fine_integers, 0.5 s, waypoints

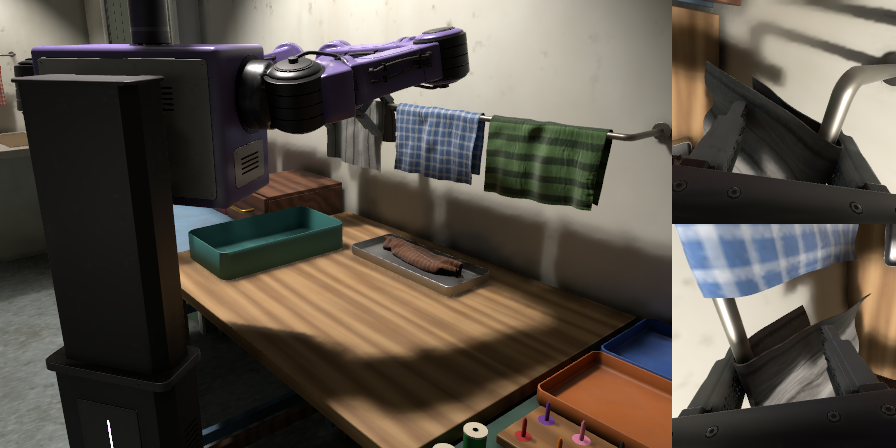R 609 -264 325, 58 -40 -71, -58 41 -70, 67. L 727 -103 319, 58 -40 -71, 58 -41 70, 68. Base. Camera -803 -588 536, 90 29 -32, 30 -95 -1
60896,-26429,32499,-12079,23241,-9561,6745,72726,-10303,31941,21398,11077,4621,6780,0,0,0

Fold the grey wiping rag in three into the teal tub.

59789,-25609,33472,-12092,23212,-9631,6648,71327,-9256,33272,21351,11056,4632,6689,1,0,2
